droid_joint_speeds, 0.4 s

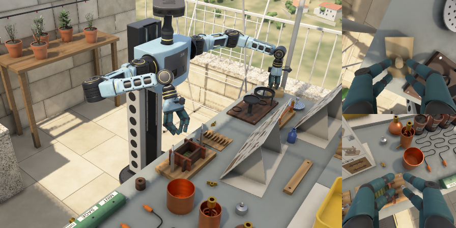R joints 89 94 -70 132 -106 87 -36, 437 -391 240, 51 -21 -84, -31 -95 5, 16, tips 19 -16 131, 19 16 131, -19 16 131, -19 -16 131. L joints 86 79 -95 67 -87 82 -71, 438 595 68, 0 0 -100, 52 -85 0, 28, tips 19 22 131, 19 -22 131, -19 -22 131, -19 22 131. Torso joints 609. Base. Camera 1090 -1294 1008, -52 67 -53, 78 62 3

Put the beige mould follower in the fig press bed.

[0.00, 0.00, 0.00, 0.00, 0.00, 0.00, 0.00, 0.86, 0.000, 0.000, 0.000, 0.000, 0.000, 0.000, 0.000, 0.000, 0.000, 0.000, 0.000, 0.000, 0.00, 0.00, 0.00, 0.00, 0.00, 0.00, 0.00, 0.87, 0.000, -0.022, -0.005, 0.000, 0.031, -0.009, 0.000, 0.031, -0.009, 0.000, -0.031, -0.009, 0.000, 0.000, 0.000, 0.000]
